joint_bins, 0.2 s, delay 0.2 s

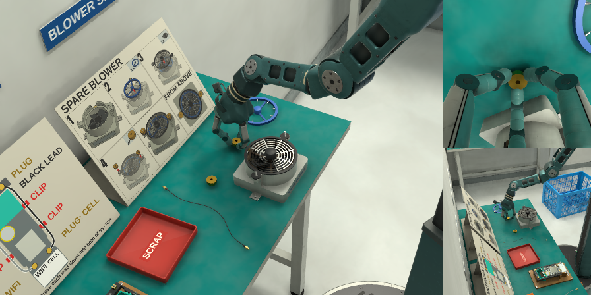R joints -9 22 50 38 -48 116, 514 119 23, 0 0 -100, -59 -81 0, 20, tips 0 -17 152, 16 10 152, -16 9 152. Torso joints 837. Camera -400 712 1076, 61 -36 -70, -57 -82 -7

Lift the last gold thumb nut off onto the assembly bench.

128 130 123 130 131 126 9 128 128 128 128 128 128 128 128 128 128
